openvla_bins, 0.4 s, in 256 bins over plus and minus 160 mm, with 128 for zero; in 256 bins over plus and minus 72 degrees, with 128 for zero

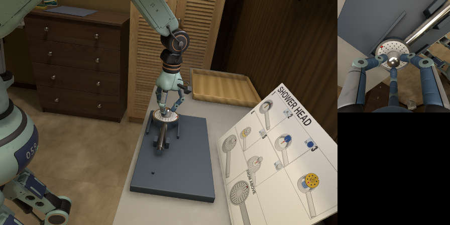R -8 -15 862, -11 85 52, -98 1 -21, 34, tips 0 -25 146, 22 13 146, -22 12 146. Base. Camera 521, 12 -85 -52

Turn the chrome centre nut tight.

128 128 128 128 127 127 48 128 131 128 126 126 128 131 126 128 128 128 128
